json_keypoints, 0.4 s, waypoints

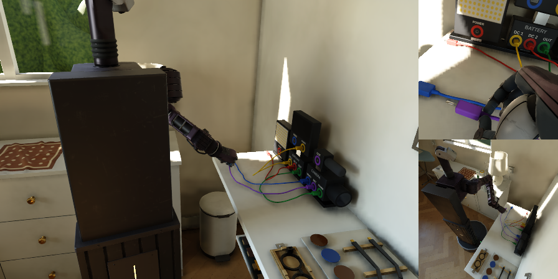R 191 -441 36, 43 -24 -87, -38 -92 7, 0, tips 15 30 91, 16 45 92, 6 37 55, -8 35 49, -18 34 44. Base. Camera -772 22 592, 86 -33 -39, -36 -93 1
{"arm": {"points": [139.9, -412.6, 140.5, 194.7, -432.0, 35.1, 187.1, -450.5, 36.4], "thumb": [14.7, 29.8, 90.6], "index": [15.6, 44.9, 92.1], "middle": [5.8, 37.1, 54.7], "ring": [-8.0, 35.0, 48.6], "little": [-17.8, 34.0, 44.1]}, "base": [0.0, 0.0, 0.000]}

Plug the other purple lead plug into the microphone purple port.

{"arm": {"points": [111.0, -381.3, 162.9, 156.6, -417.5, 57.4, 143.4, -432.4, 58.8], "thumb": [14.6, 32.4, 89.8], "index": [16.6, 41.9, 90.1], "middle": [5.8, 37.1, 56.7], "ring": [-8.0, 35.3, 49.8], "little": [-17.7, 34.5, 45.1]}}
